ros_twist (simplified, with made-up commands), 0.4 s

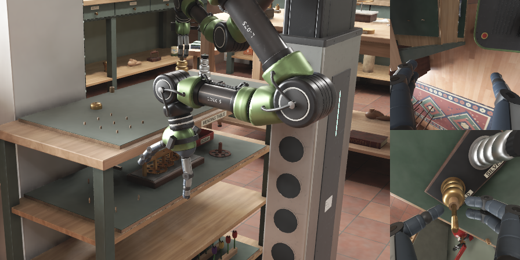R 660 -551 118, -1 4 -100, -66 75 4, 34, tips 0 -26 130, 12 24 131, -12 25 131. L 176 215 -8, 39 -2 -92, -92 5 -39, 126, tips 0 75 145, 12 -74 147, -12 -74 147. Base. Camera -633 1328 565, 52 -80 -31, -83 -55 3

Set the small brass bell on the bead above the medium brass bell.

right_twist: {linear: {x: 0.007, y: 0.208, z: 0.038}, angular: {x: -0.06, y: -0.01, z: 0.02}}
right_gripper: {position: 0.044}
right_thumb: {thumb_x: 0.000, thumb_y: 0.000, thumb_z: 0.000}
right_index: {index_x: 0.000, index_y: 0.000, index_z: 0.000}
right_middle: {middle_x: 0.000, middle_y: 0.000, middle_z: 0.000}
left_twist: {linear: {x: 0.000, y: 0.000, z: 0.000}, angular: {x: 0.00, y: 0.00, z: 0.00}}
left_gripper: {position: 0.126}
left_thumb: {thumb_x: 0.000, thumb_y: 0.000, thumb_z: 0.000}
left_index: {index_x: 0.000, index_y: 0.000, index_z: 0.000}
left_middle: {middle_x: 0.000, middle_y: 0.000, middle_z: 0.000}
cmd_vel: {linear: {x: 0.000, y: 0.000}, angular: {z: 0.000}}
